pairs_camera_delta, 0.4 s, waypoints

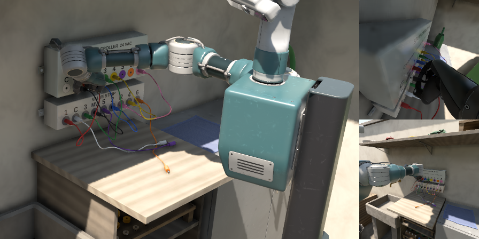R -301 -87 1861, -33 64 69, 66 -36 65, 1, tips 18 36 106, 19 59 107, 6 46 62, -10 44 55, -22 42 51. Base. Camera 864, 9 -92 -38

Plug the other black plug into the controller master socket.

position x=-6 y=-3 z=+3 rotation rx=-0.2 ry=+0.0 rz=-0.1 grip=-1 thumb thumb_x=+1 thumb_y=+9 thumb_z=-4 index index_x=+1 index_y=-8 index_z=-5 middle middle_x=+0 middle_y=+0 middle_z=+0 ring ring_x=+0 ring_y=+0 ring_z=+0 little little_x=+1 little_y=+0 little_z=-1 | base forward=+0 left=+0 turn_left=+0.0
